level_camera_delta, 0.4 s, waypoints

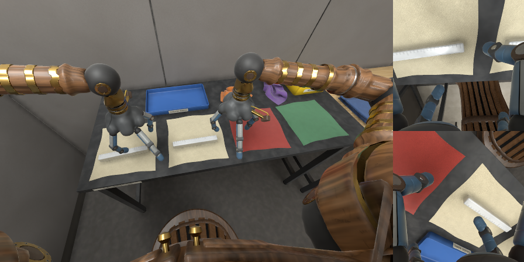R 151 531 401, 0 100 0, -100 0 -7, 111, tips 0 -71 179, 146 0 157, 0 60 179, -146 0 158. L -244 527 336, 0 100 -1, 62 1 78, 107, tips 0 70 179, 146 0 157, 0 -56 179, -146 0 157. Base. Head -10 54. Camera 654, 0 81 58, 100 0 0

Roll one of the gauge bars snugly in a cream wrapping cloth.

R500506486500495500462t500520499i500500500m500479499r500500500 L520505495500510500462t500479500i500500500m500520500r500500500 B500500500
